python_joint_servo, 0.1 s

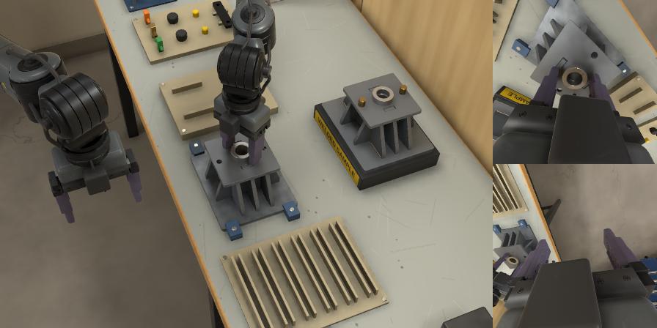R joints -6 4 -25 112 3 -105 23, 356 -102 246, 0 0 -100, 0 -100 0, 94. L joints -29 14 -17 108 -16 -74 -22, 221 177 100, 1 -2 -100, -87 -50 0, 54. Torso joints 745. Base. Camera 990 -113 1070, -59 23 -78, 37 93 -1
right.servo_j([-0.105, 0.063, -0.443, 1.955, 0.045, -1.833, 0.404])
right.gripper.move(0.094)
left.servo_j([-0.498, 0.251, -0.301, 1.876, -0.285, -1.298, -0.389])
left.gripper.move(0.054)
torso.move(0.745)
base.move(0.000, 0.000, 0.000)

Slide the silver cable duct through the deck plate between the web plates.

left.servo_j([-0.542, 0.240, -0.264, 1.957, -0.326, -1.343, -0.407])
